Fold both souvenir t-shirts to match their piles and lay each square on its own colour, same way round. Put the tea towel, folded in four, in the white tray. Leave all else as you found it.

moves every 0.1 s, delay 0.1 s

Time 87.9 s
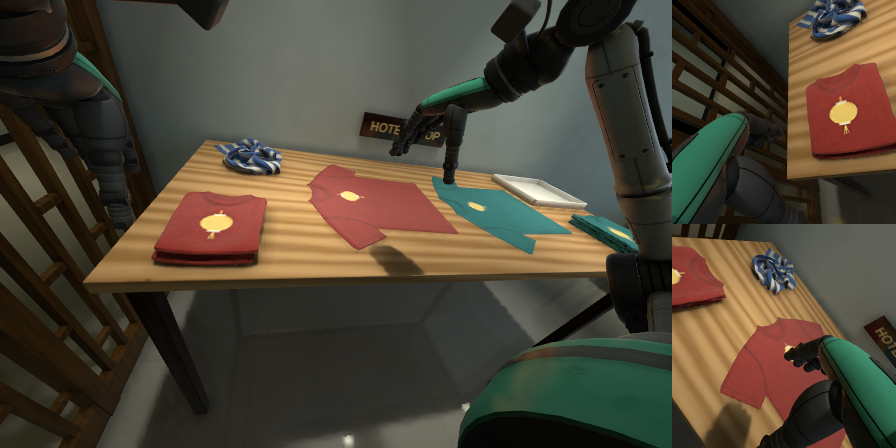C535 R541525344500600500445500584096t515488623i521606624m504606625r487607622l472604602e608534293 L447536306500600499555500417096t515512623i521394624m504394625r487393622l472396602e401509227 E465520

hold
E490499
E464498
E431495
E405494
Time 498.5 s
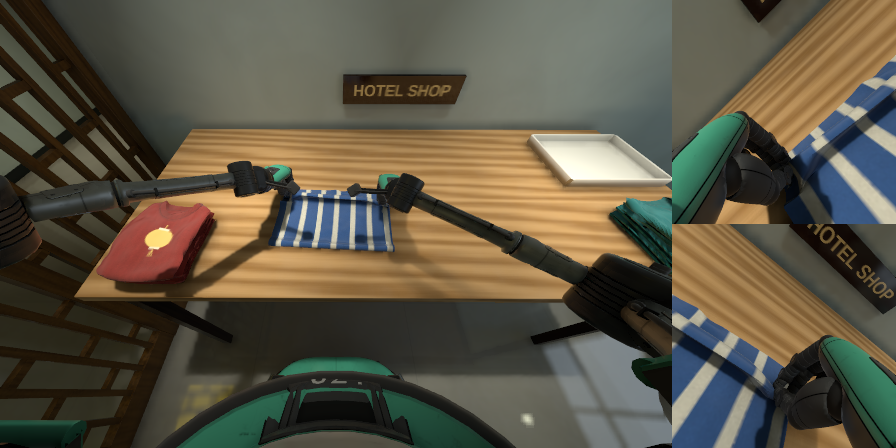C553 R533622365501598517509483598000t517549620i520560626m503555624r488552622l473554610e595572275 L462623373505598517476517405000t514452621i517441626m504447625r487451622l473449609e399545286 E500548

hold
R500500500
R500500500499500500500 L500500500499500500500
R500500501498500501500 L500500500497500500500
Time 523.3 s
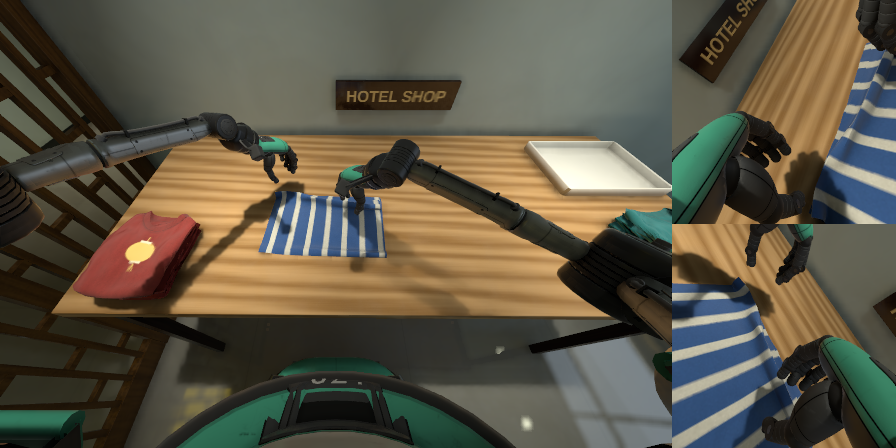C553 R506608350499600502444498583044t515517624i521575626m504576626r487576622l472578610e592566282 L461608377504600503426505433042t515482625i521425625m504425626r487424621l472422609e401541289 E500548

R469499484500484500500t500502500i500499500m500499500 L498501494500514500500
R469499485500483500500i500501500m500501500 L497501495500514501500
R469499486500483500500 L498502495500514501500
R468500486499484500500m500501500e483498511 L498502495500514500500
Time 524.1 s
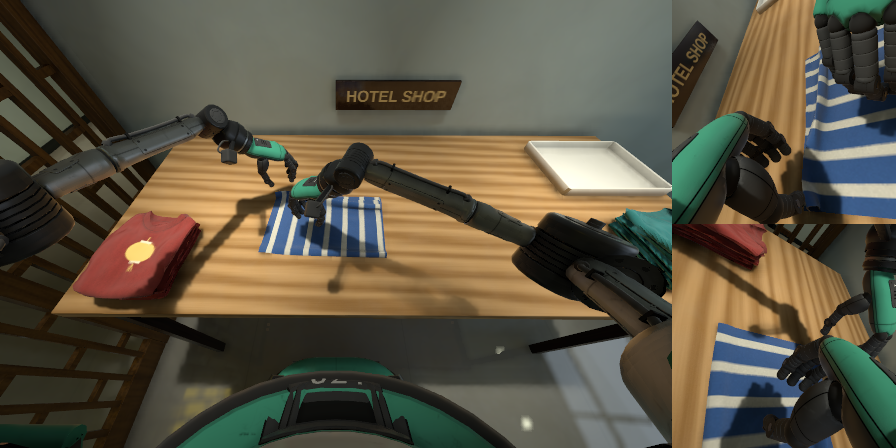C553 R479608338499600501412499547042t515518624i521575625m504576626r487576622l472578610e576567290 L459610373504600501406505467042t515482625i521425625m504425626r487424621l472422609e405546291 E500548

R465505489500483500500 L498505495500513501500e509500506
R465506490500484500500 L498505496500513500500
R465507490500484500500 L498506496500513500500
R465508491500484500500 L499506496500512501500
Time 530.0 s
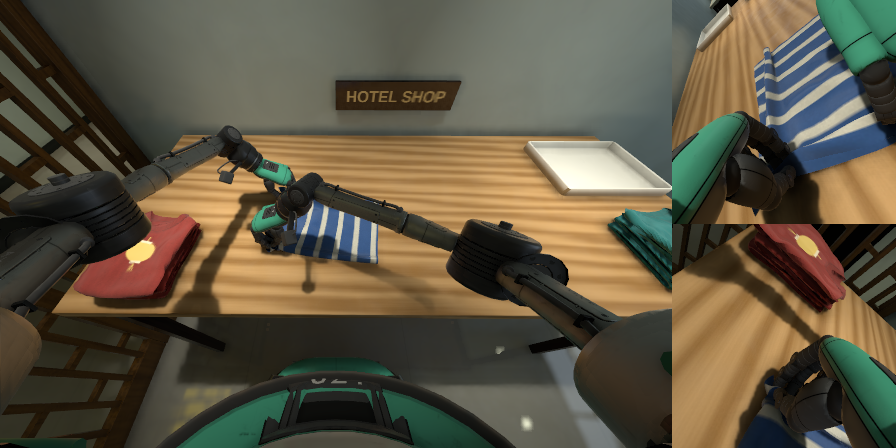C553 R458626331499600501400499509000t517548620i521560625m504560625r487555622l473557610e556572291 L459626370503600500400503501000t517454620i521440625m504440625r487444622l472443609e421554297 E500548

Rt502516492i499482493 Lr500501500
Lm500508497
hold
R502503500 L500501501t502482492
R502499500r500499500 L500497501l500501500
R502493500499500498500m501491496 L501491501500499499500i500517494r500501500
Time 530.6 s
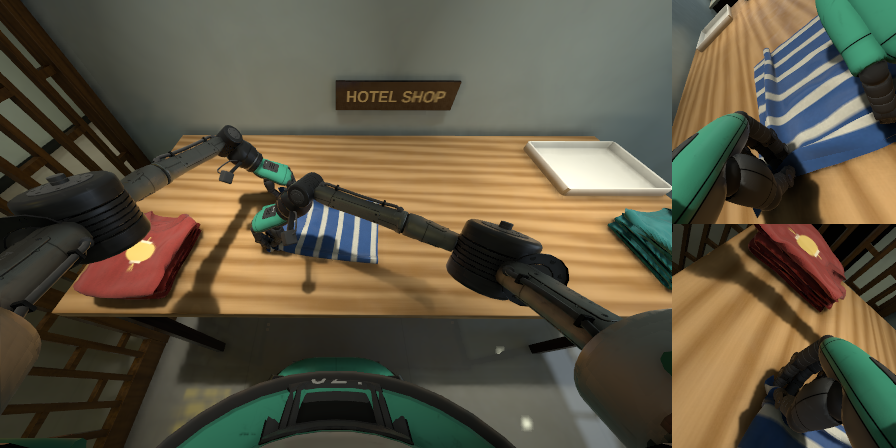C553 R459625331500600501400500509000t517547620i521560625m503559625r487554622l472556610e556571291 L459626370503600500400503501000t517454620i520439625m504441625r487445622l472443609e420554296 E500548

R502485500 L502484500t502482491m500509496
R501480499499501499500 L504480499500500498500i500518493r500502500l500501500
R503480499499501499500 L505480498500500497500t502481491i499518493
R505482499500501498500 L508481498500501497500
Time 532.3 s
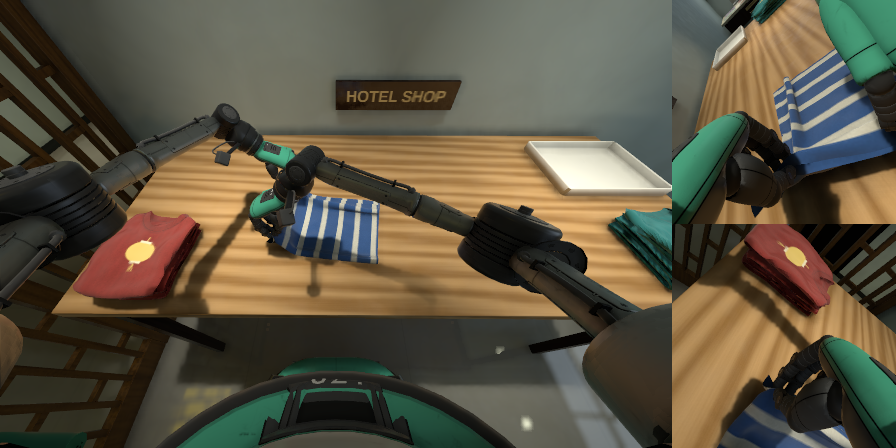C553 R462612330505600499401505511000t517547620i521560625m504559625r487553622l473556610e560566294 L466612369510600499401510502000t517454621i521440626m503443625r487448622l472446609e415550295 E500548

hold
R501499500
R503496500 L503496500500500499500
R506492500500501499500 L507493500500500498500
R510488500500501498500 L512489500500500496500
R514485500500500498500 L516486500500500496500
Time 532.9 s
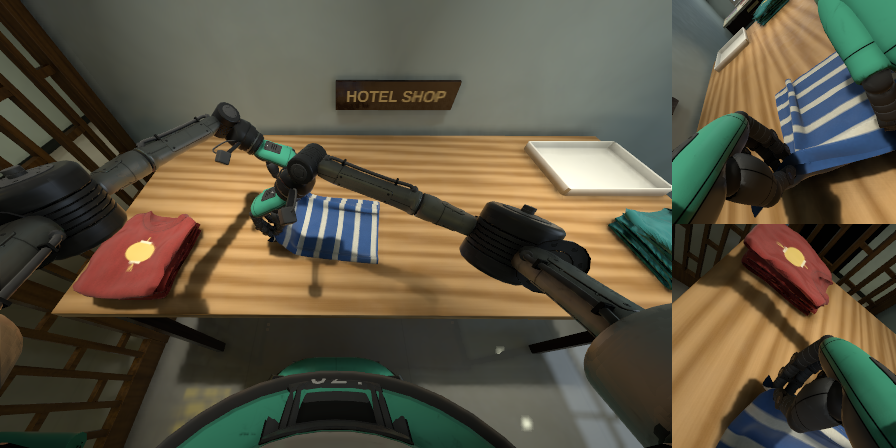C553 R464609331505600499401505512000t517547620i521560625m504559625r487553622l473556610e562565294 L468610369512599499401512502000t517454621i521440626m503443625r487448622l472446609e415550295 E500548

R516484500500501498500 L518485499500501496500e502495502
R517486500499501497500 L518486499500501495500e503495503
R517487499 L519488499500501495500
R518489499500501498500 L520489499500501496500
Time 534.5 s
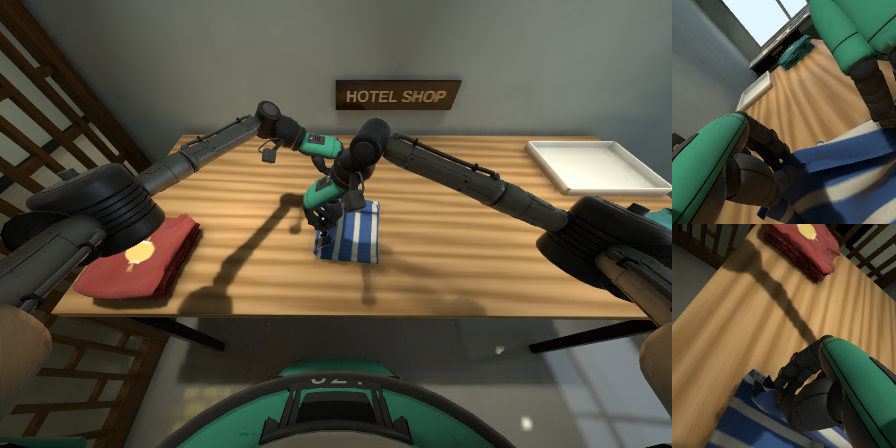C553 R498601327518598497403519514000t517547620i521560625m504559625r487553622l473556610e587560289 L503602365535594498407535506000t517454621i521439626m503443625r487448622l472446609e427553298 E500548

R519512496 L519512497500500496500
R518513497500500498500 L518513498500500497500
R518514497 L517515498500500497500
R516514497500500499500 L516514498500500497500
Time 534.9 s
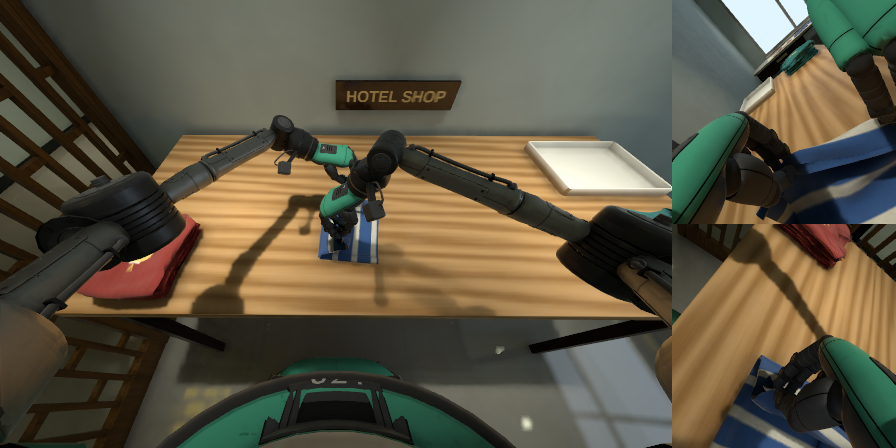C553 R506607326521598497403521514000t517547620i521560625m504559625r487553622l473556610e593561285 L511607364540592498408540506000t517453621i521439626m503443625r487448622l472446609e434557298 E500548

R513512498 L513512498
R509509499499500499500 L509509498500500499500
R504505499 L504505499500500499500
R501502499500500499500
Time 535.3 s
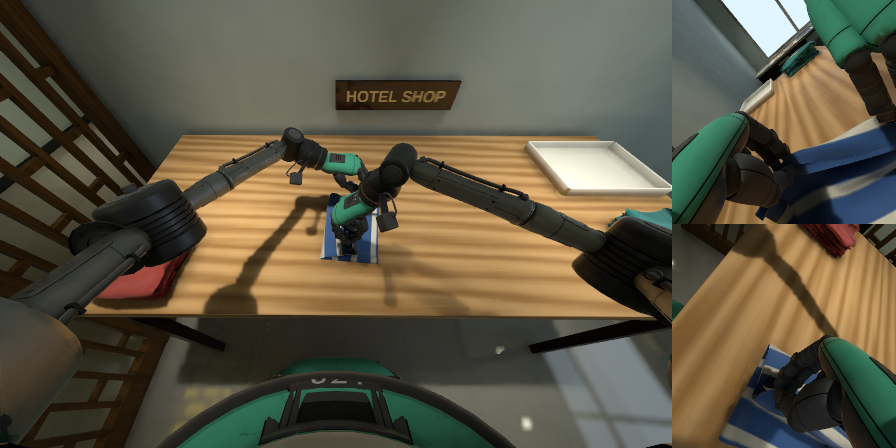C553 R511611325522597496404523514000t517547620i521560625m504559625r487553622l473556610e595562283 L516612363542591497410542507000t517453621i521439626m503443625r487448622l472446609e438560298 E500548

hold
R500499500
hold
hold
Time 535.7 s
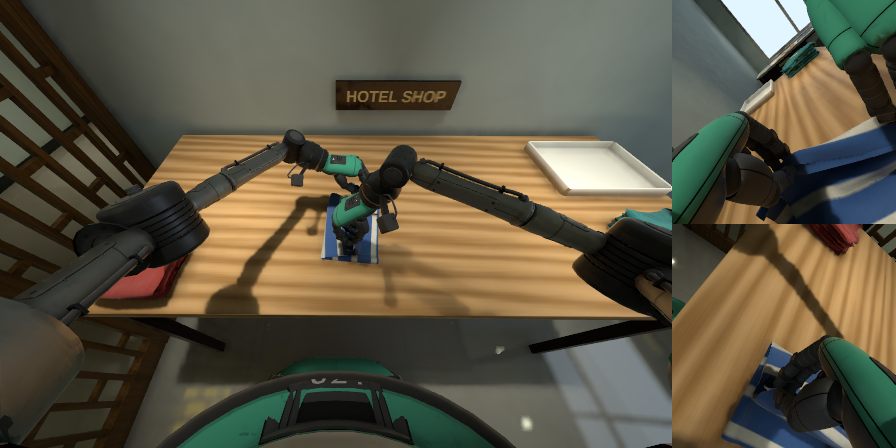C553 R511612325523597496404523514000t517547620i521560625m504559625r487553622l473556610e595562283 L516612363542591497410542506000t517453621i521439626m503443625r487448622l472446609e438560298 E500548

hold
R499499500 L499499500
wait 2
R500500500
L500500500
R502501500 L501501500
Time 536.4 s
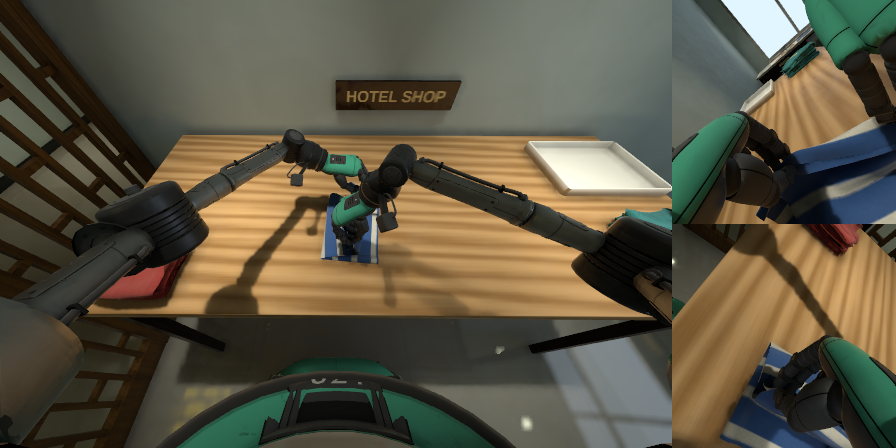C553 R511611325523597496404523514000t517547620i521560625m504559625r487553622l473556610e595562283 L516612363542591497410542506000t517453621i521439626m503443625r487448622l472446609e438560298 E500548

R504502499 L504502499
R507505498 L508504498
R509507498 L511507498500500499500
R511509498 L511509498
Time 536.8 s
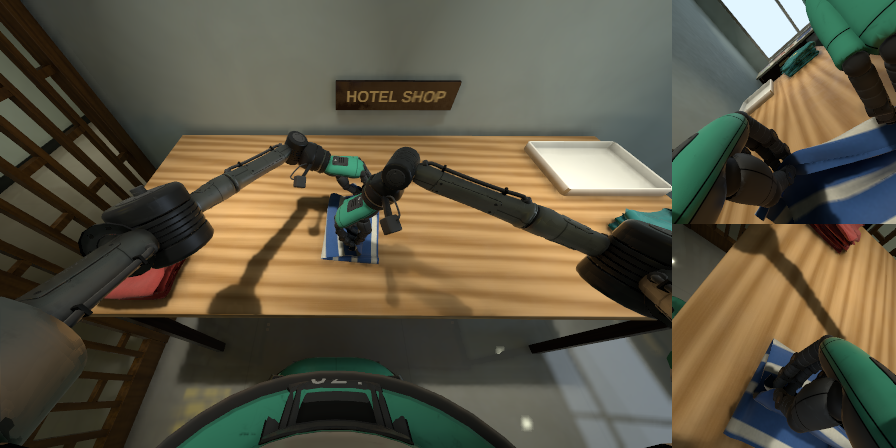C553 R514614325523597496404523514000t517547620i521560625m504559625r487553622l473556610e597562281 L519614363543590497410543506000t517453621i521439626m503443625r487448622l472446609e441560298 E500548

R511511498500500499500 L511510498500500499500
R509512498 L510511498
R508512499500500499500 L509512498500500499500
R507511499 L507511499500500499500
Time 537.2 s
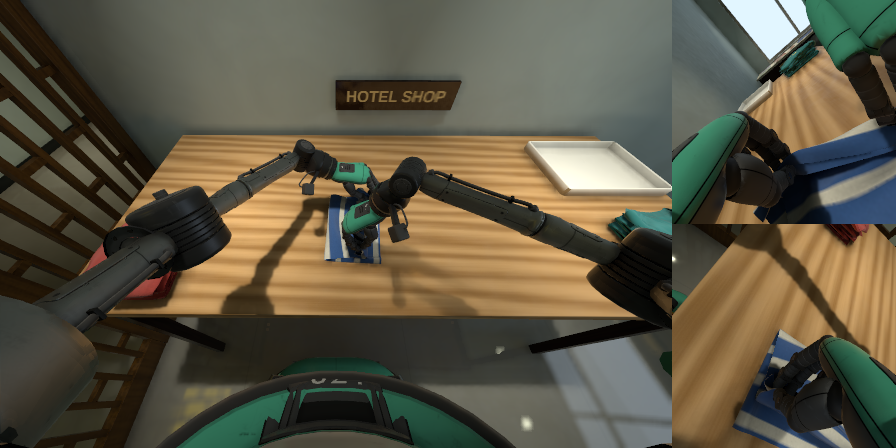C553 R518618324524597496404524514000t517547620i521560625m504559625r487553622l473556610e599563279 L523619362544590497411544506000t517453621i521439626m503443625r487448622l472446609e448561297 E500548

R506509499500500499500 L505509499500500499500
R503505499500500499500 L503506500
R501502500
hold
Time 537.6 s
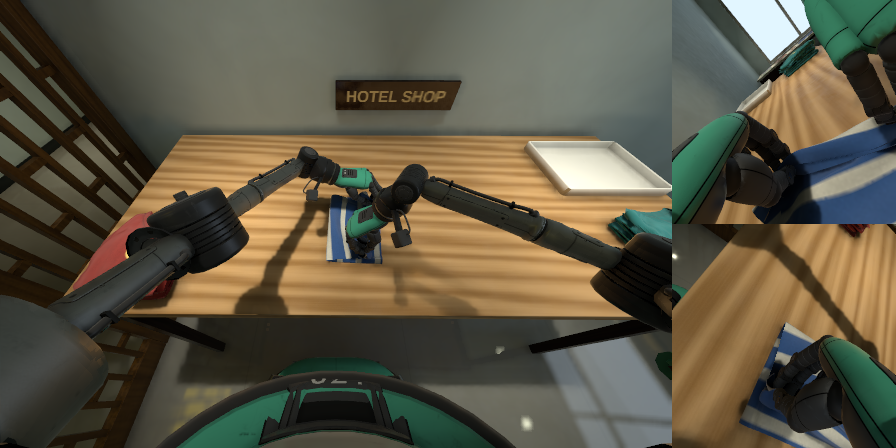C553 R519621324525597496404525514000t517547620i521560625m504559625r487553622l473556610e599563278 L525622362545589497411545506000t517453621i521439626m503443625r487448622l472446609e454561296 E500548

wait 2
Rt501514493i499484494m500492497 Lt501483492i499519493m501508497
Rt500504499i500490497m500495498r500503500l500502500 Lt499494498i500512496m501504498r500497500l500496500
Rt498492503i500497499m500499499r500506500l500505500 Lt498507502i500504498m501500499r500493500l500493500
Rt498487504i500499500m501501500r500506500l500505500 Lt498512503i500501499m500498500r500493500
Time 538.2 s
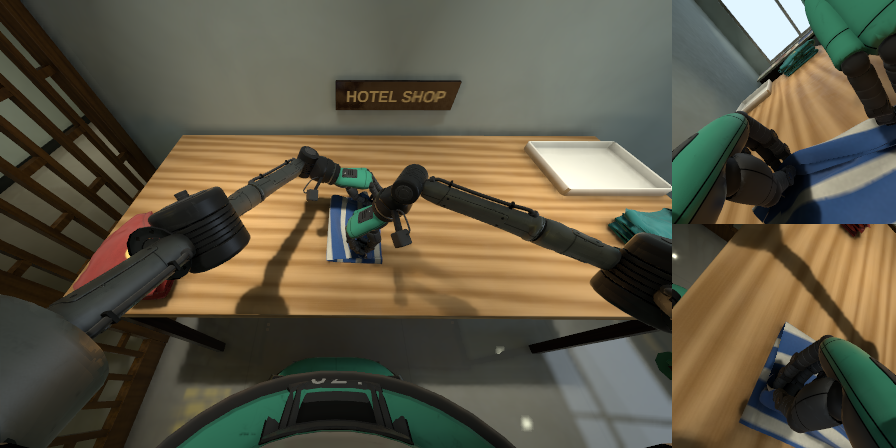C553 R519621324525597496404525514000t517545621i521559625m504558625r487556622l473558610e599563278 L525622362545589497411545506000t517456622i521440626m504442625r487445622l472443609e454561296 E500548

Rt498487504l500504500 Lt498512503m500498500l500495500
Lt499509502
Rt500494501i500504500m500504500r500504500l500504500 Lt500506500i500496500m500496500r500496500l500495500
Rt500497500 Lt500503500
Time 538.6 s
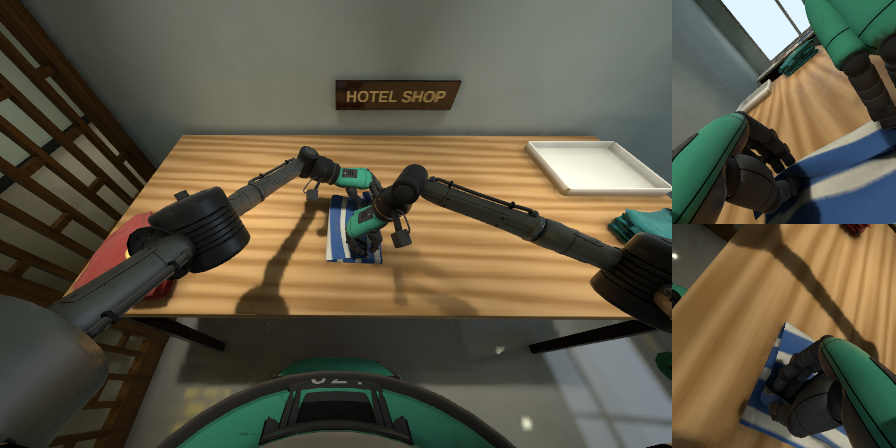C553 R519621324525597496404525514012t515532625i521560625m504560625r487560622l472562610e599563278 L524622362545589497411545506013t515468625i521440625m504440625r487440622l472437609e453561296 E500548

hold
hold
Rt500496500i500504500m500504500r500504500l500504500 Lt500503500i500496500m500496500r500496500l500497500
hold
hold
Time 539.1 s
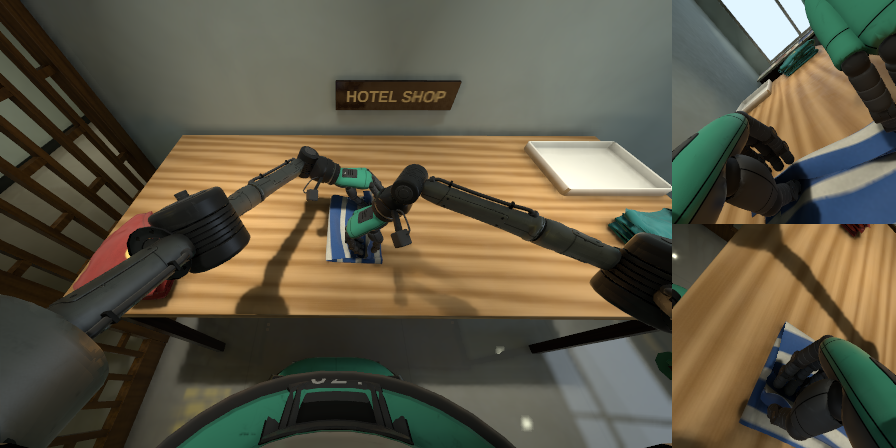C553 R519621324525597496404525514020t515529625i521564625m504565625r487565622l472567610e599563278 L525622362545589497411545506020t515471625i521435625m504435625r487435622l472433609e454561296 E500548

hold
Rt500497500i500503500m500503500r500503500l500504500 Lt500504500i500497500m500497500r500497500l500496500
hold
hold
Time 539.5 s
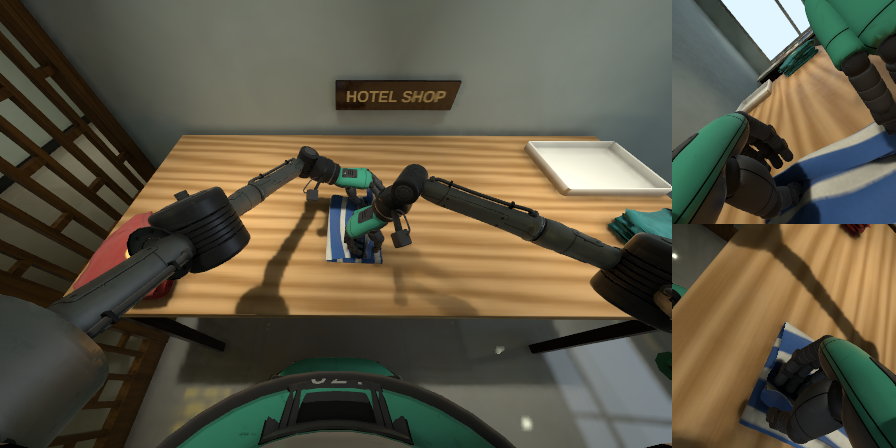C553 R519621324525597496404525514027t515526625i521568625m504568625r487568622l472570610e599563278 L525622362545589497411545506027t515474624i521432625m504432625r487432622l472430609e454561296 E500548

hold
hold
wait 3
R499497500
R497495501 L500499500500499499500
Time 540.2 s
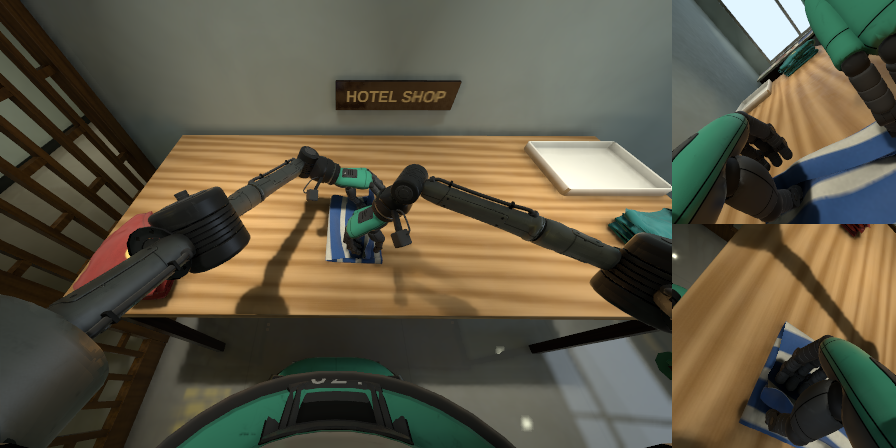C553 R519621324525597496404525514029t514525625i521569625m504569625r487570622l472572610e599563278 L525622362545589497411545506030t515476624i521431625m504431625r487431622l472428609e453561296 E500548

R493494502500499499500 L499499500500497499500
R490496502 L498499500500496499500
R488500503500500498500 L498499500500496499500
R489503503 L499498500500496498500
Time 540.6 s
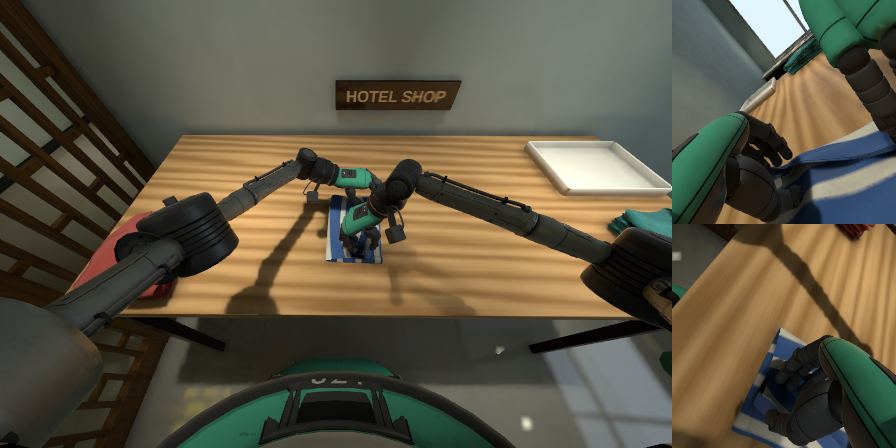C553 R516619325527596496405527514029t514525625i521569625m504569625r487570622l472572610e596564281 L524621362546589499411546502030t515476624i521431625m504431625r487431622l472428609e447564296 E500548

R497504501500500498500 L500498499500495498500
R505503499499500498500 L501498499500495498500e485504498
R511502498 L502499499500496498500
R513501498500500499500 L504499499500497498500
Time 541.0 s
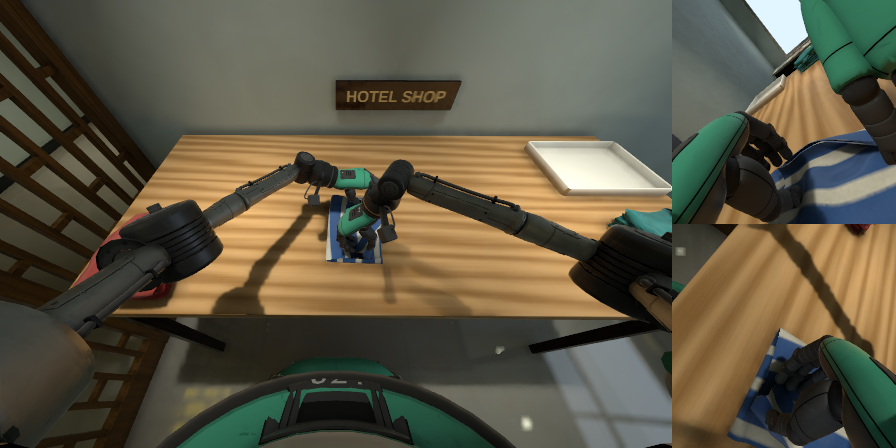C553 R517621325529596496405529514029t514525625i521569625m504569625r487570622l472572610e596564281 L525621362549587502413549496030t515476624i521431625m504431625r487431622l472428609e441566295 E500548

R513500498 L507499498500497498500
R513499498500500499500 L509498497500498497500
R513499498 L510499498500498497500
R513499498500500499500e509494496 L512499497500498498500
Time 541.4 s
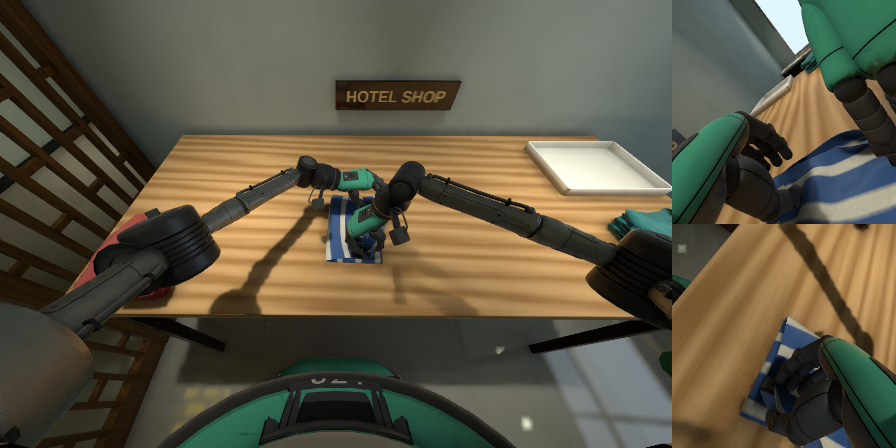C553 R522621325530595496406530514029t514525625i521569625m504569625r487570622l472572610e599563279 L528620361552586504415552493030t515476624i521431625m504431625r487431622l472428609e441568294 E500548

R513499498e509493496 L512500497500498498500
R513499498500500499500 L511500497501498498500
R513500498 L510500498501498497500
R513500498499500499500 L510499498500498497500
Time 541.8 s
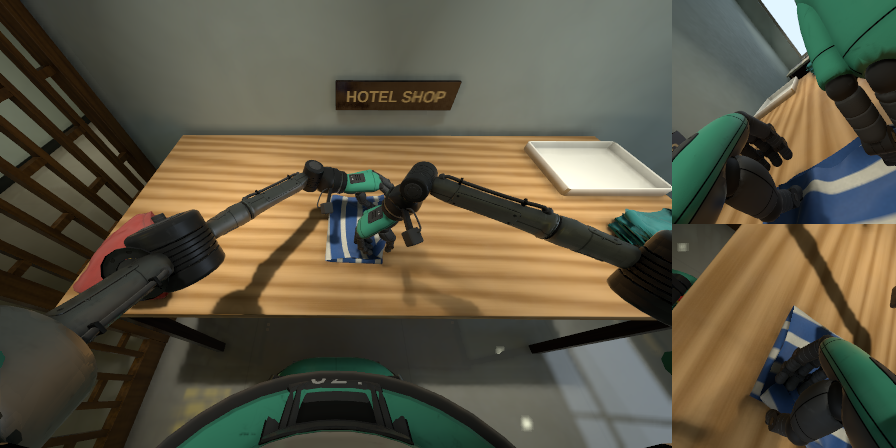C553 R528621324531595496406531514029t514525625i521569625m504569625r487570622l472572610e603560276 L533620360554584506417555491030t515476624i521431625m504431625r487431622l472428609e443569293 E500548

R513499498 L511500498500498498500
R513499498500500499500 L510500497500499498500
R511500498 L509500497500499498500
R508500499500500499500 L506500498
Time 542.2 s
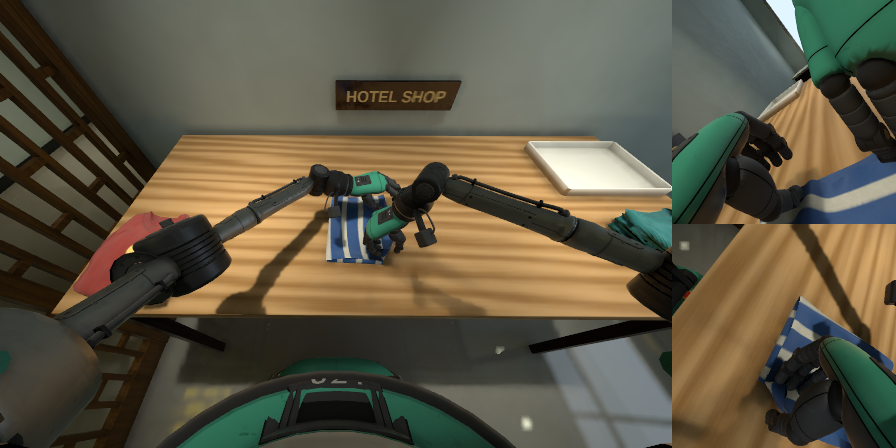C553 R533621323532595496406532513029t514525625i521569625m504569625r487570622l472572610e606559274 L538620359557582507419557489030t515476624i521431625m504431625r487431622l472428609e445571292 E500548

L503500499
hold
R500500500
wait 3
R500494500500501502500t501495500i500505500m500505500r500505500l500505500 L500494500501499500500t500505500i500495500m500495500r500494500l500495500
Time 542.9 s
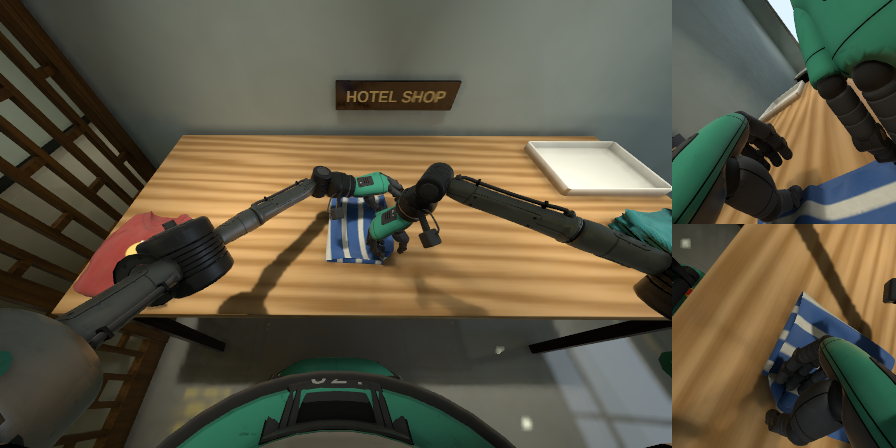C553 R534621323533594496407533513029t514525625i521569625m504569625r487570622l472572610e607559273 L538620359557582507419557489030t515476624i521431625m504431625r487431622l472428609e445571291 E500548

R501488499500502503500t501494500i500506500m500506500r500506500l500506500 L499487500501498501500t500506500i500494500m500494500l500494500
R502481499501503506500 L498479499500497503500e478490506
R504476499502505508500t500497500 L497475499500495504500e473483509
R506475500502506509500 L493474498499492505500e469478509
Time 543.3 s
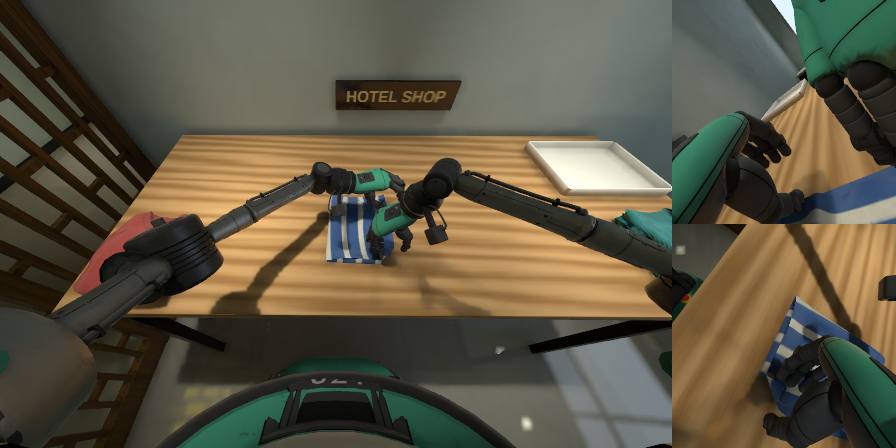C553 R534615323526596496405526517040t515519625i521575625m504575625r487575622l472578610e611556270 L538614359554584510418555486041t515481624i521425625m504425625r487425622l472422609e437567294 E500548

R508478500501507509500 L489475497499490506500
R509481500501507508500 L485477497499489505500
R510483499502507507500 L483480497498489505500
R512486499502508507500 L482483497497488505500
